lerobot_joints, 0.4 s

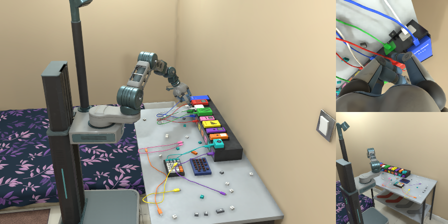R joints 9 -74 51 78 32 30 35, 593 386 98, 52 4 -85, 84 14 52, 0, tips 0 21 128, 11 0 159, 0 -19 95, -15 0 161. Torso joints 580. Base. Camera 322 -1707 1115, 6 89 -46, 100 -5 2
{"j1.pos": 9.1, "j2.pos": -73.9, "j3.pos": 51.4, "j4.pos": 78.0, "j5.pos": 31.7, "j6.pos": 29.5, "j7.pos": 34.8, "grip.pos": 0, "thumb_x.pos": 0.0, "thumb_y.pos": 21.5, "thumb_z.pos": 128.0, "index_x.pos": 11.3, "index_y.pos": 0.0, "index_z.pos": 159.3, "middle_x.pos": 0.0, "middle_y.pos": -18.7, "middle_z.pos": 95.3, "ring_x.pos": -15.1, "ring_y.pos": 0.0, "ring_z.pos": 161.1, "t1.pos": 580.1, "forward.pos": 0.0, "left.pos": 0.0, "turn_left.pos": 0.0}

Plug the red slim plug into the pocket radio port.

{"j1.pos": 9.1, "j2.pos": -73.8, "j3.pos": 51.5, "j4.pos": 78.0, "j5.pos": 31.7, "j6.pos": 29.4, "j7.pos": 34.7, "grip.pos": 0, "thumb_x.pos": 0.0, "thumb_y.pos": 27.4, "thumb_z.pos": 121.6, "index_x.pos": 21.3, "index_y.pos": 0.0, "index_z.pos": 159.4, "middle_x.pos": 0.0, "middle_y.pos": -23.3, "middle_z.pos": 98.0, "ring_x.pos": -25.6, "ring_y.pos": 0.0, "ring_z.pos": 160.9, "t1.pos": 580.1, "forward.pos": 0.0, "left.pos": 0.0, "turn_left.pos": 0.0}
